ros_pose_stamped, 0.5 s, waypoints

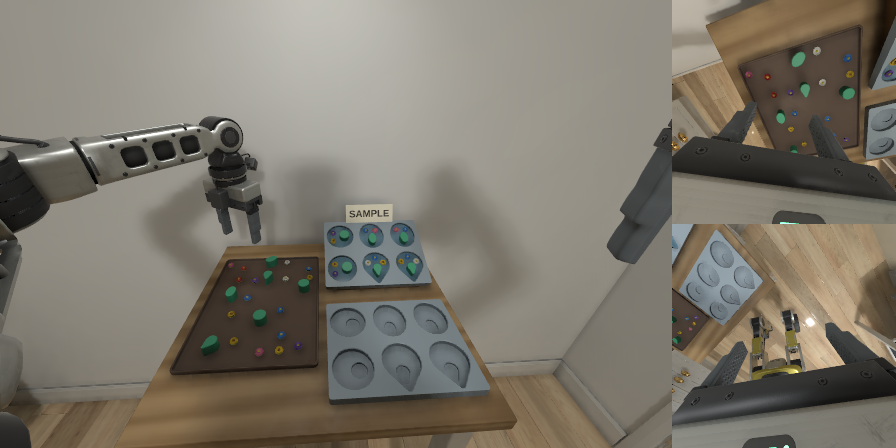R 344 -138 334, 0 0 -100, 0 -100 0, 110. L 459 443 139, 0 0 -100, 0 -100 0, 74. Base. Camera 121 40 430, 78 39 -49, 44 -90 0
right_pose: {position: {x: 0.3435, y: -0.1380, z: 0.3338}, orientation: {x: -1.000, y: 0.000, z: -0.001, w: 0.000}}
right_gripper: {position: 0.1100}
left_pose: {position: {x: 0.4587, y: 0.4429, z: 0.1391}, orientation: {x: -1.000, y: 0.000, z: 0.001, w: 0.001}}
left_gripper: {position: 0.0743}
base: {forward: 0.0000, left: 0.0000, turn_left: 0.000}

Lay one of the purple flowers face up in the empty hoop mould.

right_pose: {position: {x: 0.3439, y: -0.1380, z: 0.3337}, orientation: {x: -1.000, y: 0.000, z: 0.000, w: 0.000}}
left_pose: {position: {x: 0.4590, y: 0.4444, z: 0.0850}, orientation: {x: -1.000, y: 0.000, z: 0.002, w: 0.001}}
left_gripper: {position: 0.0231}
base: {forward: 0.0001, left: 0.0000, turn_left: 0.000}
